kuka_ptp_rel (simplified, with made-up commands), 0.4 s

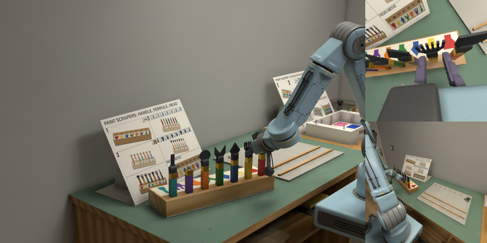R joints -78 25 -18 129 -93 54 130, 385 297 1006, 79 -22 -58, -27 -96 0, 30. Torso joints 519. Base. Camera -519 1579 1526, 66 -70 -26, -73 -69 0

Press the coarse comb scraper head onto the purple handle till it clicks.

PTP_REL {A1 1.00, A2 -7.85, A3 1.54, A4 4.91, A5 12.78, A6 4.44, A7 -7.99}
